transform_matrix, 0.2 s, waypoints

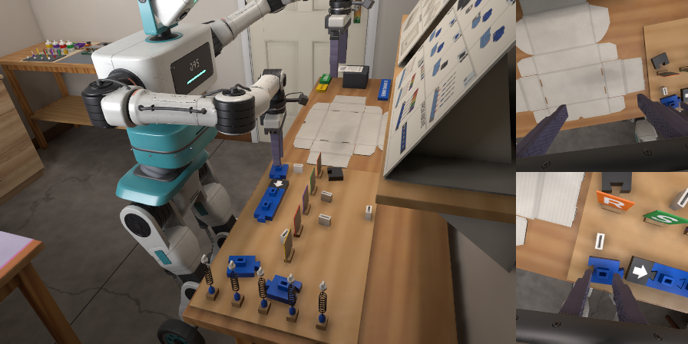R 337 96 70, 1 0 -100, 17 -99 0, 38. L 466 362 284, 0 0 -100, 0 -100 0, 128. Base. Camera 692 -838 700, -35 75 -56, 93 37 -8
right matrix: 0.985 0.172 0.007 0.337 0.172 -0.985 -0.001 0.096 0.007 0.002 -1.000 0.070; gripper: 0.038
left matrix: 1.000 0.002 0.000 0.466 0.002 -1.000 -0.001 0.362 0.000 0.001 -1.000 0.284; gripper: 0.128
base: 0.000 0.000 0.000

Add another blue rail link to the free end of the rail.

right matrix: 0.985 0.172 0.008 0.338 0.172 -0.985 0.001 0.095 0.008 0.001 -1.000 0.061
